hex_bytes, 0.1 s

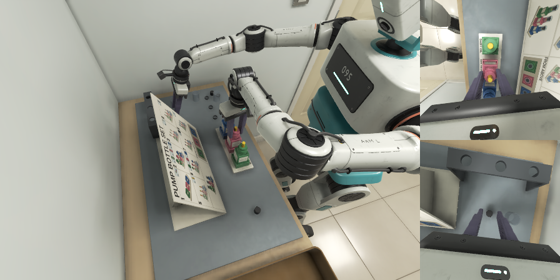R -177 695 697, -25 96 -8, -29 0 96, 42. L 93 629 498, 0 100 0, -90 0 -45, 37. Base. Camera 754, -1 81 59, 100 1 0

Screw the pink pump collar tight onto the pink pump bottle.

800800800800800800AC6800800800800800800984800800800
